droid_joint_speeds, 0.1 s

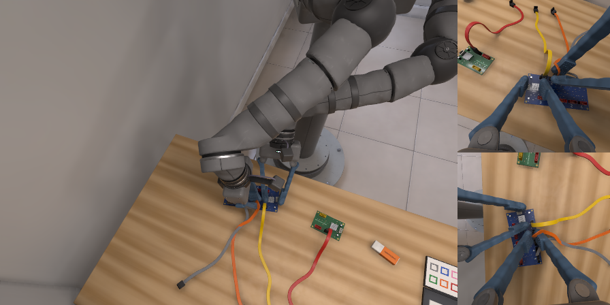R joints 96 -22 118 89 65 91 9, 562 -327 42, 5 24 -97, 98 -22 0, 4. L joints 69 -19 -100 67 56 -87 112, 547 -273 22, 66 -15 -74, -23 -97 0, 24. Camera 797 -342 725, -49 -6 -87, 4 100 -9

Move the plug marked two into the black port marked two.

[-0.04, 0.01, 0.00, -0.03, 0.04, -0.03, 0.01, 1.00, 0.00, 0.00, 0.00, 0.00, 0.00, 0.00, 0.00, 1.00]
